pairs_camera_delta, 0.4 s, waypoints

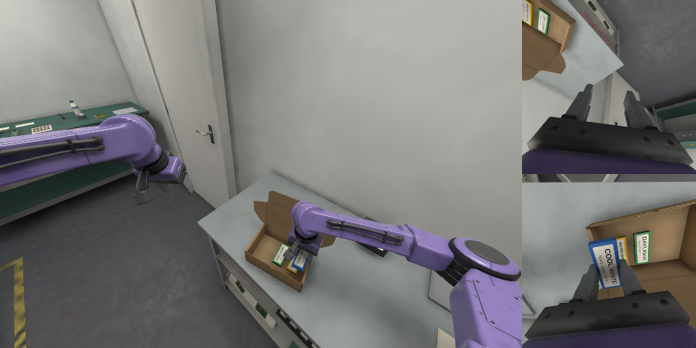R 146 279 605, 9 78 62, -85 -27 45, 39. L -236 40 499, 3 52 86, -100 -5 6, 57. Base. Camera 715, 0 -80 -60

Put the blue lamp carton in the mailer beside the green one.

R: position x=-112 y=-47 z=+85 rotation rx=+4.2 ry=-1.3 rz=+0.3 grip=-3 | L: position x=+0 y=+0 z=+0 rotation rx=+0.1 ry=+0.1 rz=-0.1 | base forward=+0 left=+0 turn_left=+0.0
